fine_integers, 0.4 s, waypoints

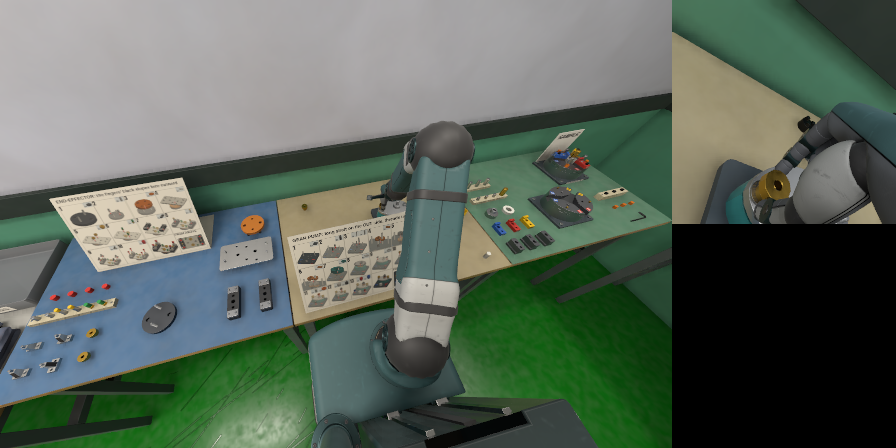R 611 -171 95, 0 0 -100, 95 -33 0, 16, tips 15 26 125, 15 69 126, 6 45 71. Base. Camera 13 158 818, 59 -12 -80, -20 -98 0
61080,-17140,9472,-25577,-18221,-50,1584,1459,2603,12485,1497,6905,12572,626,4470,7052,0,0,0

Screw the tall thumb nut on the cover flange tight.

61077,-17193,9481,-25598,-18199,-34,897,-352,3189,12489,3289,6295,12583,622,4466,6974,-5,0,4
